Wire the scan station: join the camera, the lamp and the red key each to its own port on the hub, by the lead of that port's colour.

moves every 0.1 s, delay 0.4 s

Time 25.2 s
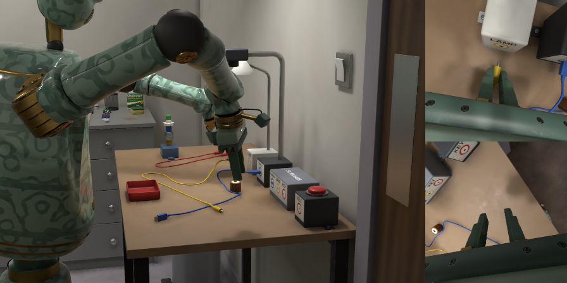C512 R516588566518597514476518405030e485504497 L518613687542591509521500402011e429545704

L500500499
hold
L502499500
L507498501500499500500
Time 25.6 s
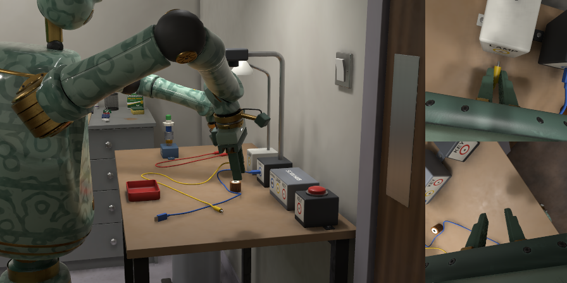C512 R516588566518597514476518405030e485504497 L519614687542590509521500402011e429546703

L510498502
L510499502
L509499502
L509499502
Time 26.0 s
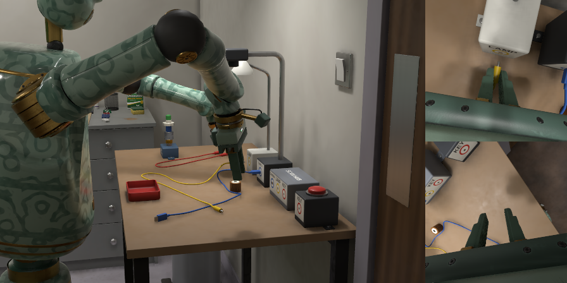C512 R516588566518597514476518405030e485504497 L521614688542590509522500402011e431546703

L511499502
L512499502
L511499502
L510499502
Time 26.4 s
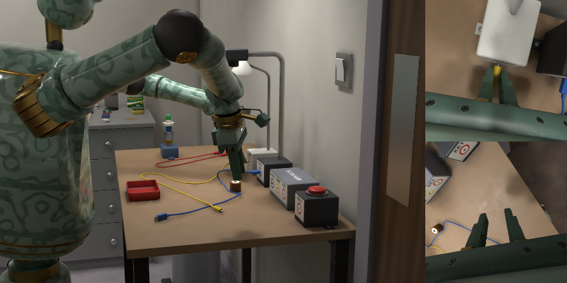C512 R516588566518597514476518405030e485504497 L524614688541591509522500402011e433546701

hold
hold
L506499502
L504499501
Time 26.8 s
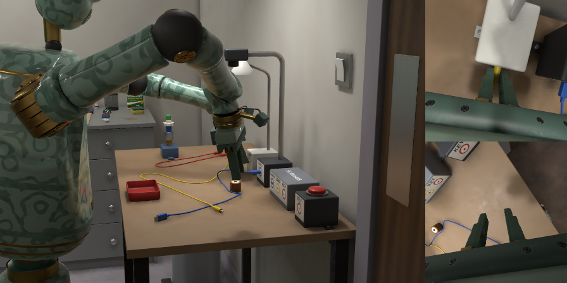C512 R516588566518597514476518405030e485504497 L525614689539591509522500402011e436547699

L501499500
L499499499
L499499499
hold
L499499499500500499500
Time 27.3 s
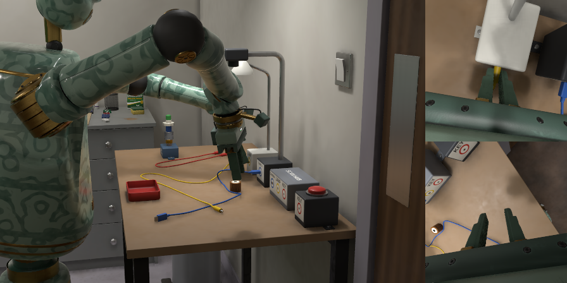C512 R516588566518597514476518405030e485504497 L525614689540591509522500402011e435546700

hold
hold
hold
L500499499
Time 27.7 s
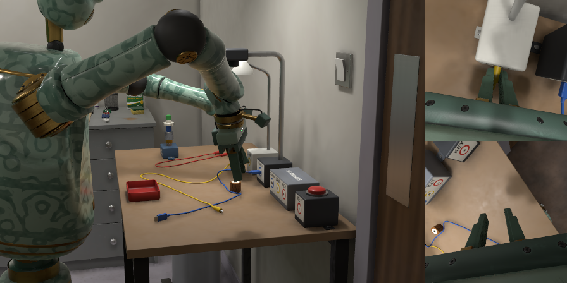C512 R517588566518597514476518405030e485504497 L525614689541591509522500402011e434547701

L500499499500500500518
L500499500
L500499500
hold
R499500501 L499497500
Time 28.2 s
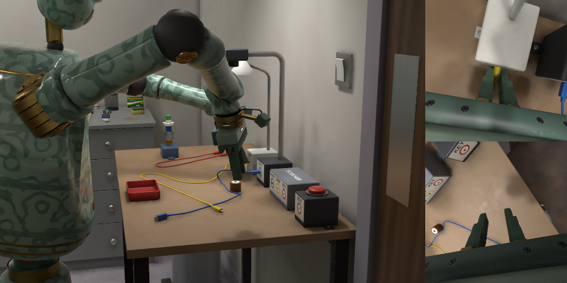C512 R516588566518597514476518405030e485504497 L525614689542590509522500402011e434547701

R496505507498505498500 L494487499
R492511515496511497500 L486476497e489485508
R487518526493518495500 L473470493500500501500
R483524533490524494500 L462470489499500502500
R482527536489527494500 L455476485499501504500
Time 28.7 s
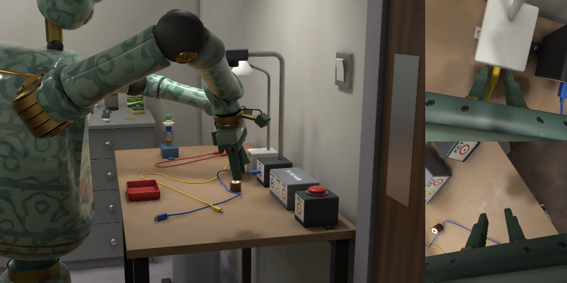C512 R516588566518597514476518405030e485504497 L525613689542590509522500402029e434546701

R482527537489526494500 L454484483499501504500
R482526536489525495500 L460489484499501504500
R483523533489523496500e490536562 L470493489
R487517525492517498500e494536540 L484497494500500502500
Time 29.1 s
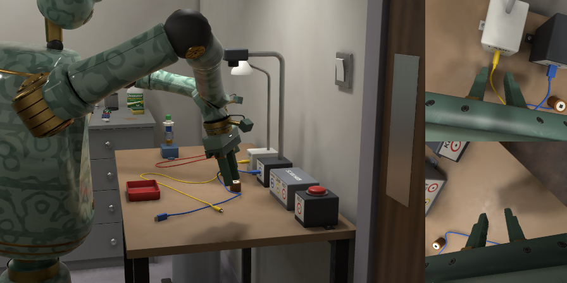C512 R512596576526597498453511412030e488504518 L515602686541591509522500402029e426540706

R491511516496510499500e497527522
R496505506498505499500
hold
R500499500 L499499500
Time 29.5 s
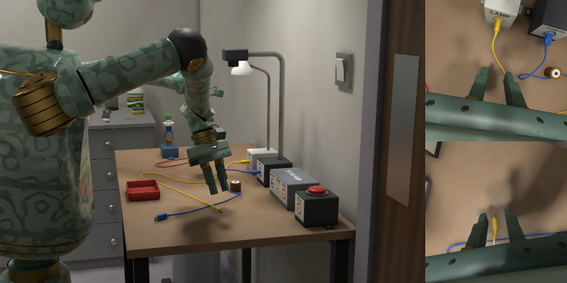C512 R504607592526592472424502435030e485515549 L499596680538592508521500402029e415538710

hold
R501501500
R502507501e503510498
R504513502e505520498
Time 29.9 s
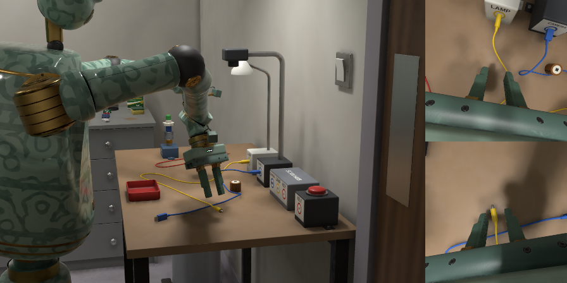C512 R502610596524590465418500443030e484522555 L498596679537593508521500402029e415538710

R504516502501501500500e505522498
R503516502e504521498
R500515501e503519498
R500512500e502515499
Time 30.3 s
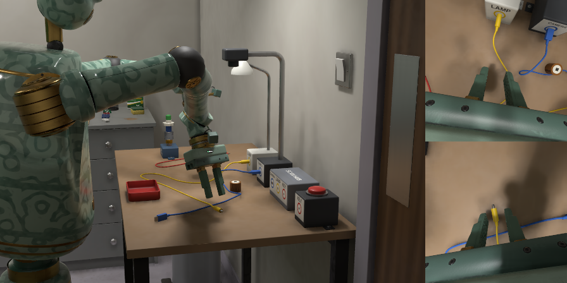C512 R502612596524591465418500443030e484524554 L498596679537593508521500402029e415538710

R499506500
hold
hold
R500500500500500500470
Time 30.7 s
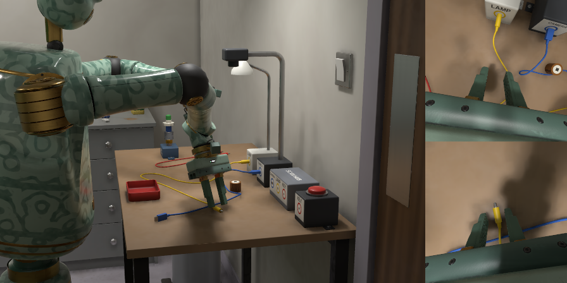C512 R504619597524591465417500444030e486533554 L498596679537593508521500402029e415537710

hold
hold
hold
hold
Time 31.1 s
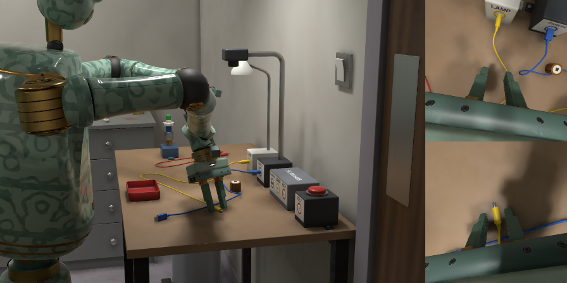C512 R504620597524591465417500444030e486535554 L498596679537593508521500402029e415538710

hold
R500485499500495500500
R501471500500489500500
R510467505500480500500
R520470511500470500500
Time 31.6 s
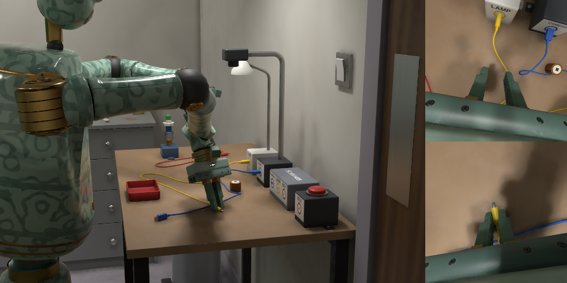C512 R504620597524591465417500444010e486535554 L498596679537593508521500402029e415538710

R528481517500465500500
R533492519501464500500
R536497520501463500500
R536499521501463500500
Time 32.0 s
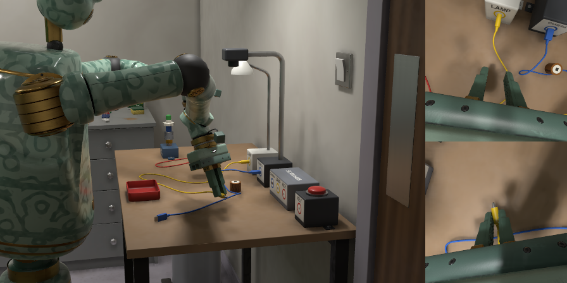C512 R508608599533591474438500422010e486524550 L498596679537593508521500402029e415538710

R536503520501465500500
R535507517501470500500
R529512512501480499500
R521515507501489499500
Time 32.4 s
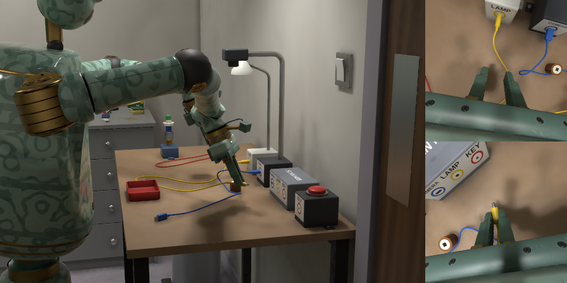C512 R521605607541591492481500402010e487524548 L498596679537593508521500402029e415538710

R511510503
R503504500
hold
R500500499500500500500
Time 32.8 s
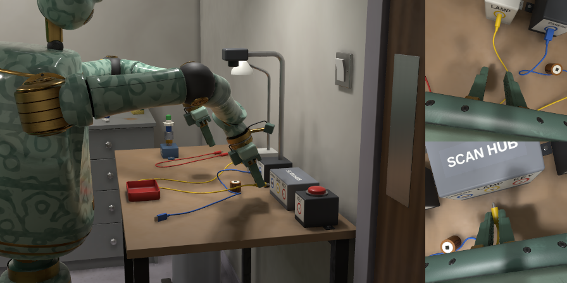C512 R535609613541591507518500402010e489531546 L498596679537593508521500402029e415538710

hold
hold
R504500499
R508500499
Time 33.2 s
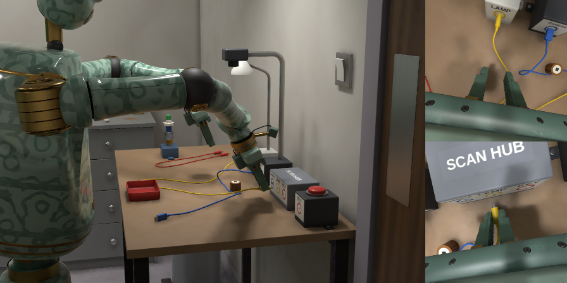C512 R537611613541591509520500402010e489534547 L498596679537593508521500402029e415538710

R510500500500501500500
R509500502
R508500502
R510500503501500499500
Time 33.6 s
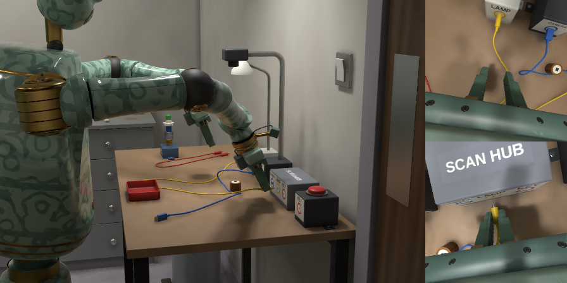C512 R539611613541591508520500402010e489535547 L498596679537593508521500402029e415538710

R513500503
R515499503
R514499503
R510499502501499497500
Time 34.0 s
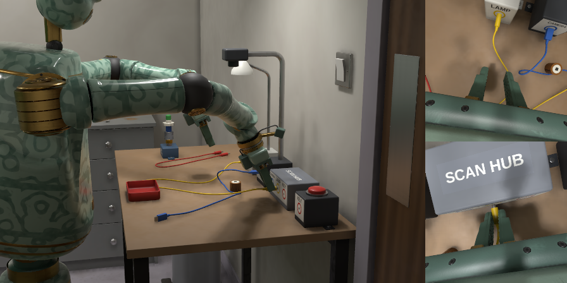C512 R541612613540591508519500402010e488537549 L497596679537593508521500402029e415537710

hold
hold
R507499502
R504499501
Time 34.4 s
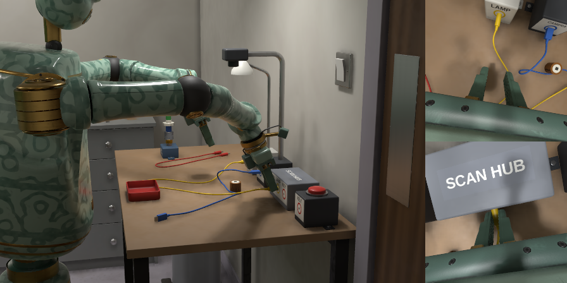C512 R543612614539592507519500402010e488539550 L497596679537593508521500402029e415538710

R500499501
R498499500
R497499500
hold
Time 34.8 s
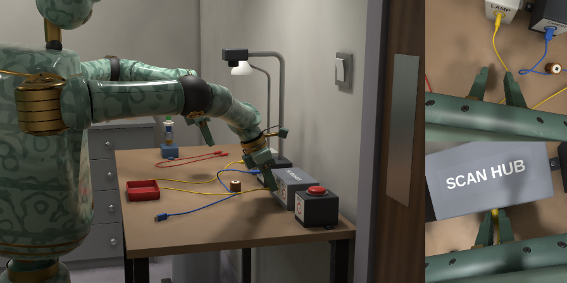C512 R543612614540591508519500402010e488539550 L497596679537593508521500402029e415538710

hold
R499499501
R500499501500500501519
hold
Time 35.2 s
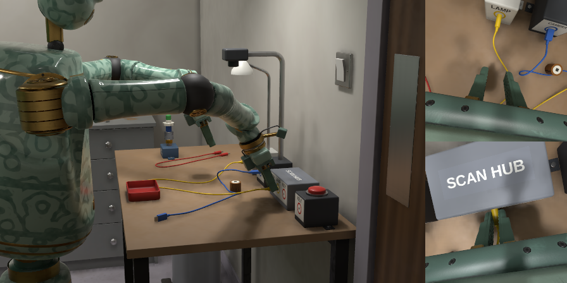C512 R543612614542590508519500402010e489537549 L498596679537593508521500402029e415538710

R500499500
R500499500
R499497499
R494487498
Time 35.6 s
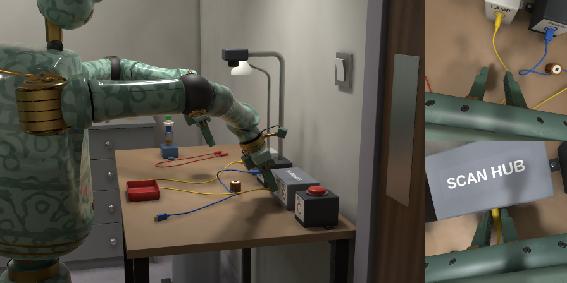C512 R543612614541591508519500402030e488538549 L498596679537593508521500402029e415538710

R488476496500502500500
R476473490499511502500
R465475485499522504500
R461484481499531505500
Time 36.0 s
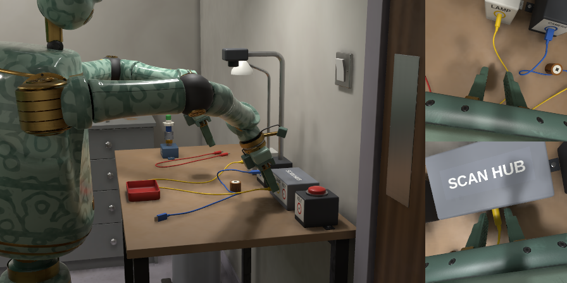C512 R543611614541591508519500402029e488537549 L498596679537593508521500402029e415538710

R461492479500535506500
R461497480501536507500
R461498480502537507500
R461499480502536506500
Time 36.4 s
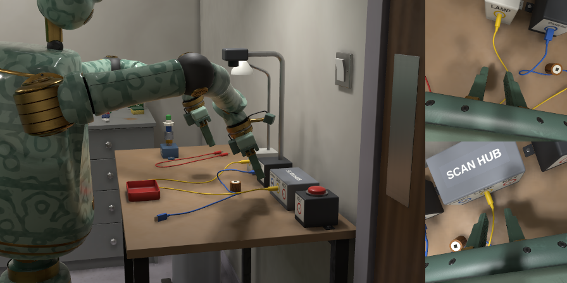C512 R529600608538593497491501400029e488523546 L498596679537593508521500402029e415537710

R462499480503536506500e505499485
R462499480504537505500e507502480
R461500480504537505500
R462501481505536504500
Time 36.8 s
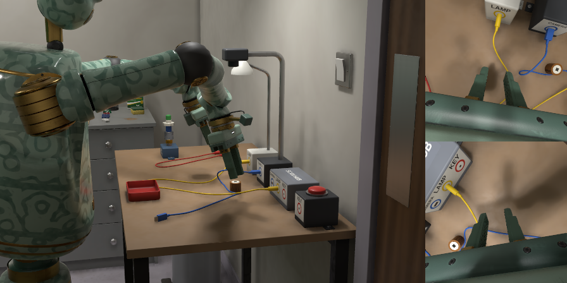C512 R513599600524596484442501418029e488519543 L498596679537593508521500402029e415538710

R461503481505537503500
R462505481506536503500
R463508481506536502500
R464511481506536501500
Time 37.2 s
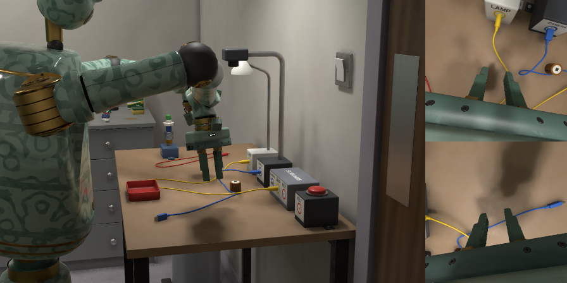C512 R499599593510598482411501454029e491520537 L498596679537593508521500402029e415537710

R464513482506536500500
R465513483505536499500
R467513484505534499500
R473511487504527499500
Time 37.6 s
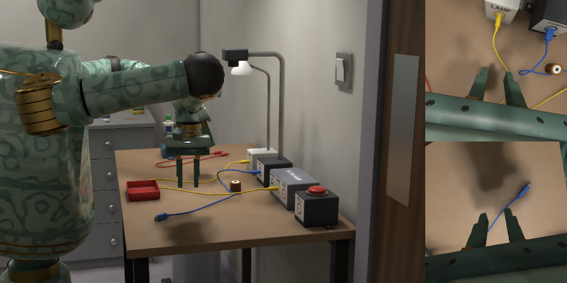C512 R481603584499600491401501512029e495527522 L498596679537593508521500402029e415537710

R482507491503519499500
R491503496501510499500
R497501499
R499500500
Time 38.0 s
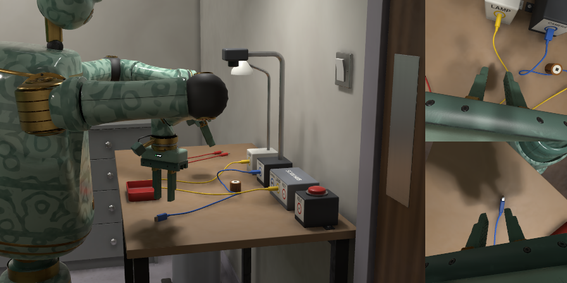C512 R469608578499600499415500553029e496534515 L498596679537593508521500402029e415537710

R500500500500500500500
R500500500500502500500
R500505503500508500500
R500511506500513500500
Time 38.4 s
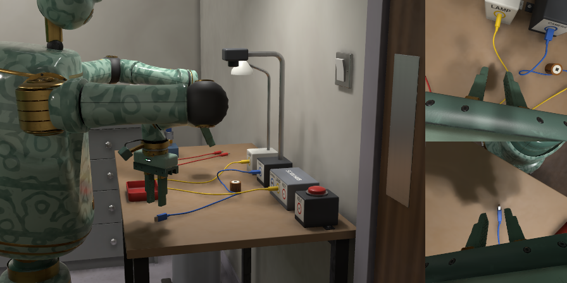C512 R465610577500600500423500564029e496537513 L498596679537593508521500402029e415537710

R500517506500512500500
R499520503500508500500
R499519501500504500500
R499516501
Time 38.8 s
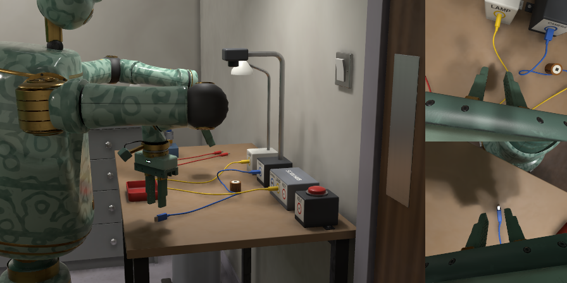C512 R465611578500600500428500570029e496538514 L498596679537593508521500402029e415537710

R500509500
hold
R499500500
R499500500500500500471
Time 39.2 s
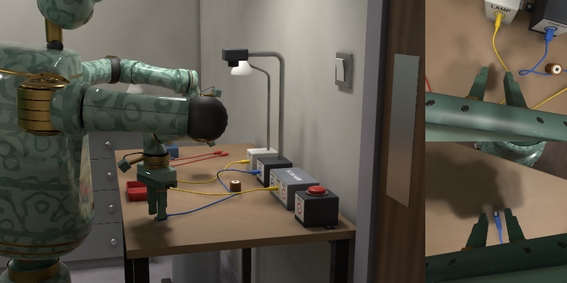C512 R465620579500600500436500577029e495546516 L498596679537593508521500402029e415537710

hold
hold
hold
hold
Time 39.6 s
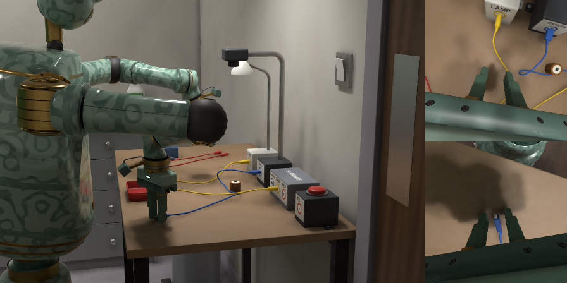C512 R465621579500600500436500577029e495547516 L498596679537593508521500402029e415537710

hold
R500485499499495499500
R501470500497488497500
R503459502495478495500
R506456505494471493500
R509459507495466491500
